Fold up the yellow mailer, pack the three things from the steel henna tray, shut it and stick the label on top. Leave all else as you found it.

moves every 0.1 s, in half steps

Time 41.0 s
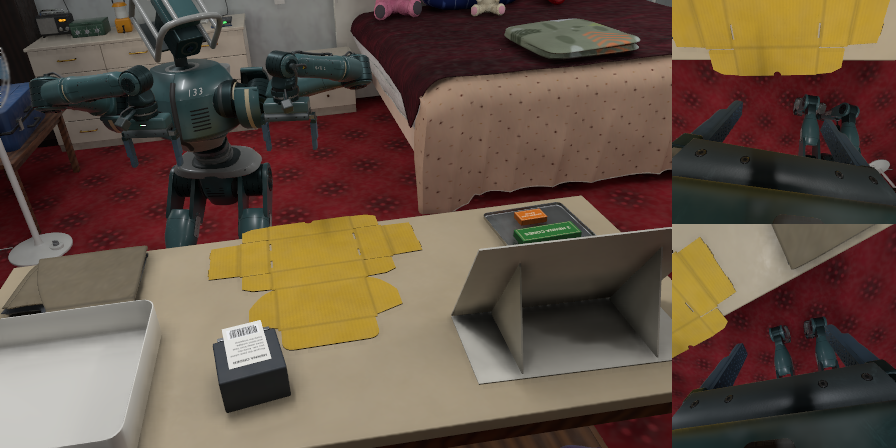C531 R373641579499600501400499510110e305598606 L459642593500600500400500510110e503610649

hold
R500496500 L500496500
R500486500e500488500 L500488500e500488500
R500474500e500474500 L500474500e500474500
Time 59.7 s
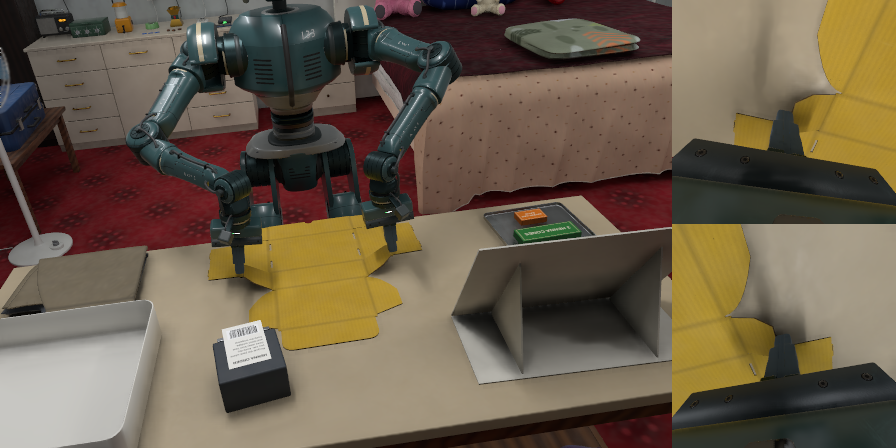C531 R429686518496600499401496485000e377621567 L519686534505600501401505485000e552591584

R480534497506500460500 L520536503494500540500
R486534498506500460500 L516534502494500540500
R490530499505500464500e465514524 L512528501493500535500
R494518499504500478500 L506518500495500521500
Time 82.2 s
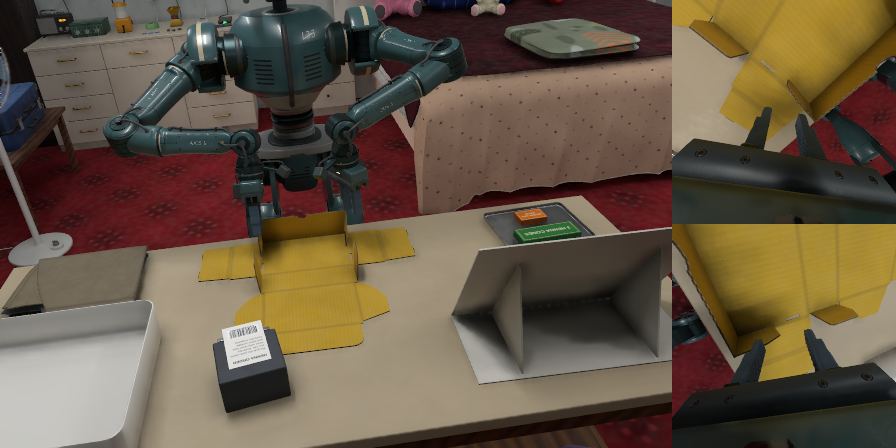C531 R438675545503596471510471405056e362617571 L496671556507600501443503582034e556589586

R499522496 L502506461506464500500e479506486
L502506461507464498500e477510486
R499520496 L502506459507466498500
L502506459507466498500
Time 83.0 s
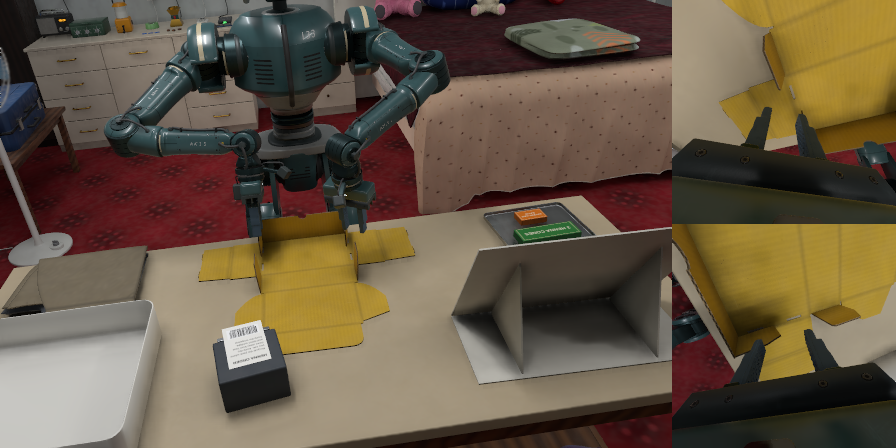C531 R438675545503596472510472405056e362617571 L497674539505599515409499541034e546594581

L502506459507466498500
L500506459507466498500
L500506461506466500500
L500506459504464499500
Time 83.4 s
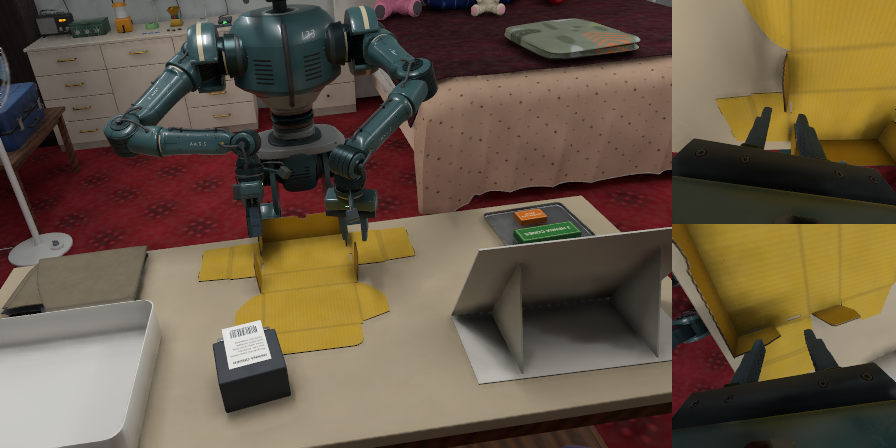C531 R438675545503596472510472404056e362617571 L497675531502598521401498515034e538598578

L500508459505466497500
L501506457507466498500
L502506461507468498500
L501506471502480499500
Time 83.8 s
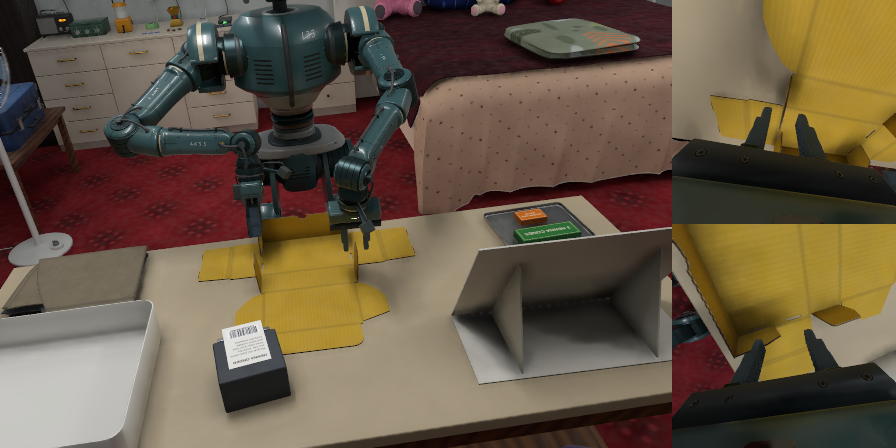C531 R438675545503596472510472404056e362617571 L497676523498597526400500491034e527602575

L500504484
L500502492
hold
hold
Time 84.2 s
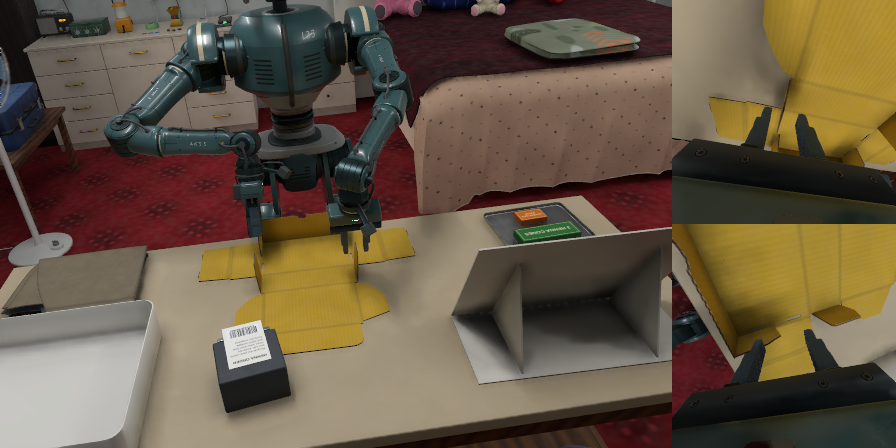C531 R438675545503596472510472405056e362617571 L497676521497597525401500490034e524603575

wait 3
L501502496
L501504496
hold
hold
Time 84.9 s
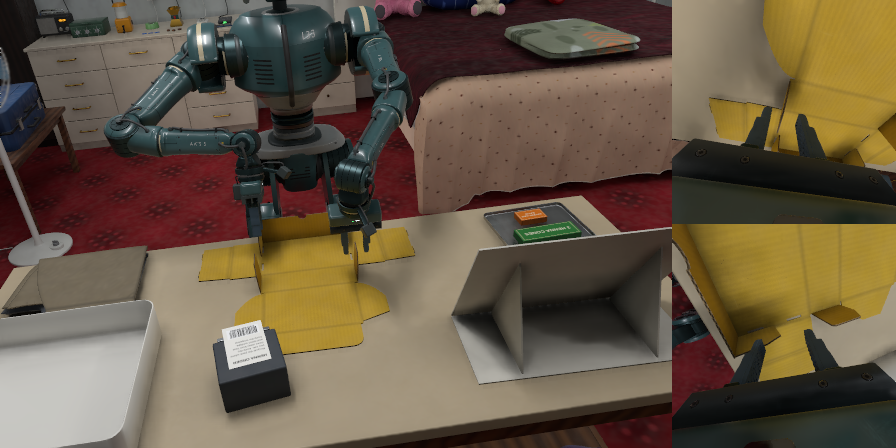C531 R438675545503596472510472405056e362617571 L497676521497597525401500490034e524603575

hold
L502518500502498500489
L505534503502498500477
L503536505
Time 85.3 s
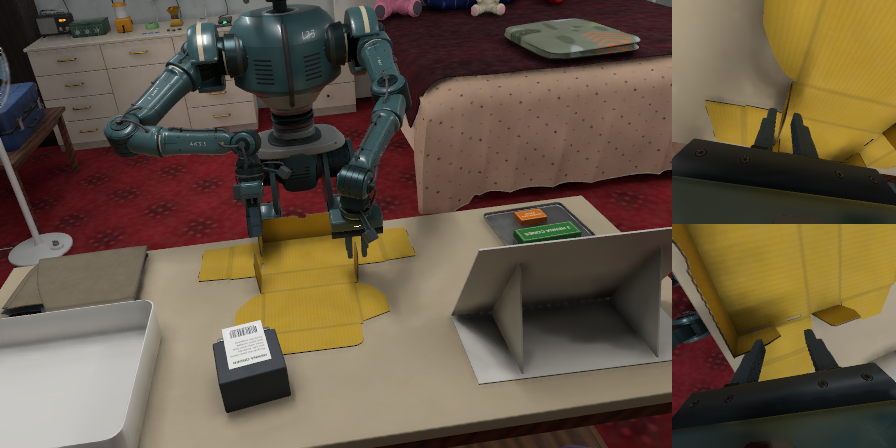C531 R438675545503596472510472405056e362617571 L498681522497597526401500489017e523605575

L499528504500500500479
L496516501
L496508499
hold
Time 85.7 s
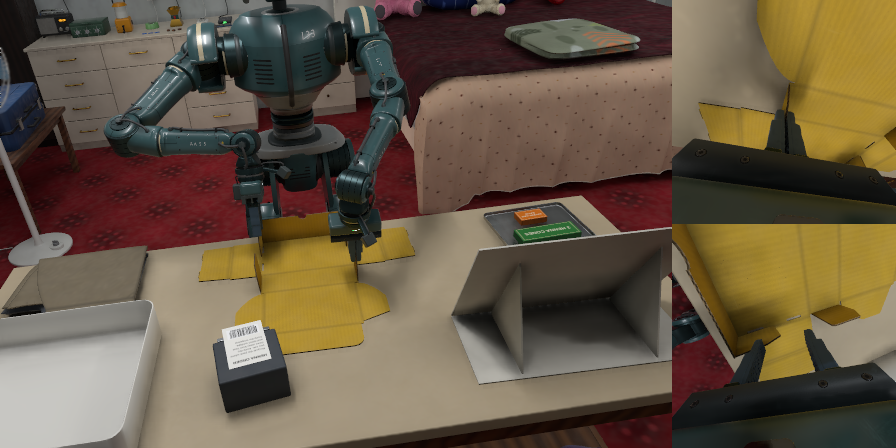C531 R438675545503596472510472405055e362617571 L497682522496597525401499489002e522607576

L502508500e499494498
L501504504493500496500e532482502
L499500510483500496500
L499496518474500495500
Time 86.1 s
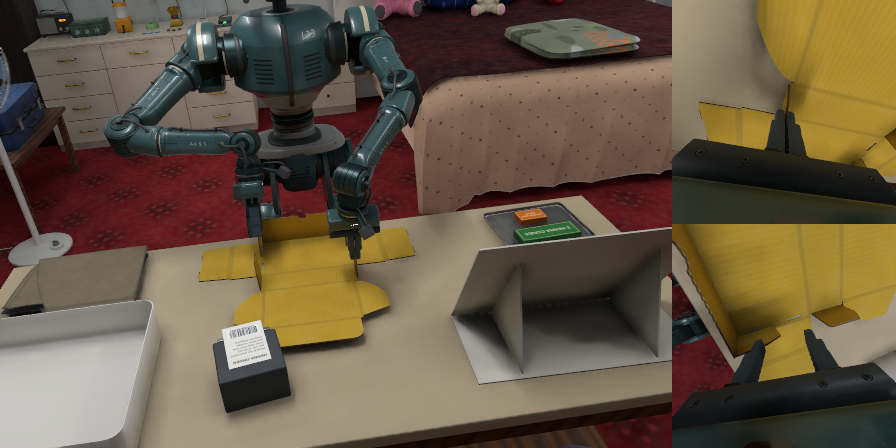C531 R438675545503596472510472405056e362617571 L496681524498599516401500489002e529603576

L499494527470500496500
L498496532468500496500
L495498534468502496500
L494502538468502498500e545470518
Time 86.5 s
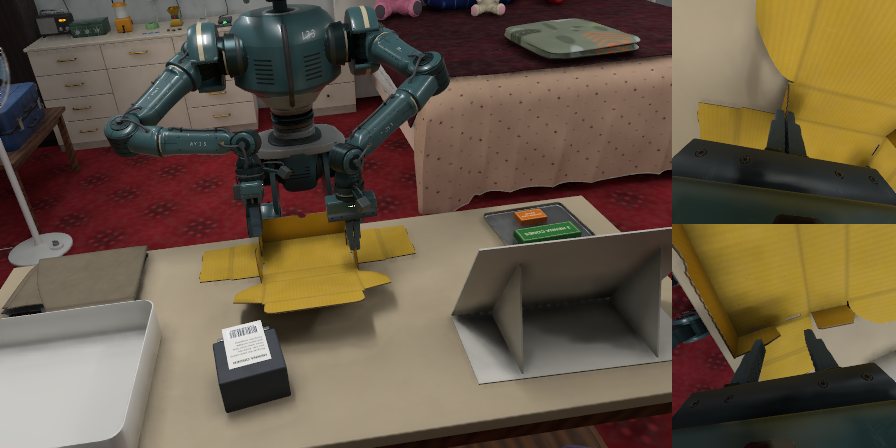C531 R438675545503596472511472405056e362617571 L497679529503599488401501487002e545595580

L493506542468504498500
L493512544470504496500
L491520543470504496500
L491528543470506496500
